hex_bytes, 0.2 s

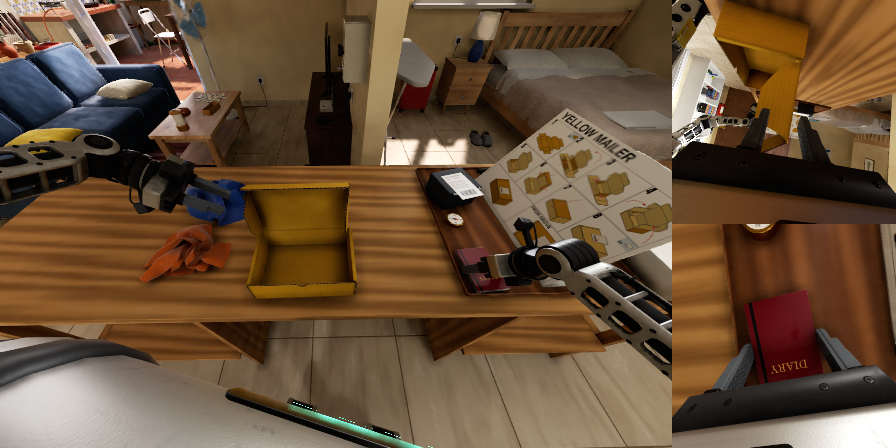R 388 524 291, -4 91 42, 99 0 11, 84. L -253 346 357, 83 55 2, -2 0 100, 40. Base. Head 14 50. Camera 1347, 0 76 64, 100 0 0

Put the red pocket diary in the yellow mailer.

82F80179680080080052E800800800800800800A39800800800800800
